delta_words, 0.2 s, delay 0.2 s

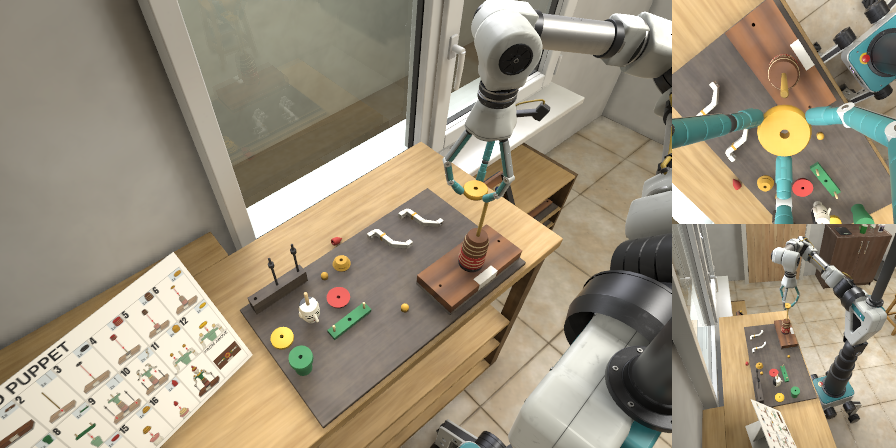R 227 645 621, 0 100 0, -47 0 -89, 42, tips 0 -27 198, 24 14 199, -24 14 199. Base. Camera 950, -5 76 65, 100 7 0

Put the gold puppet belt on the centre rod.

R right 25 down 7 away 1 tipnear 1 tipleft 1 close 15t500513496i480489493m519488493 B500500500
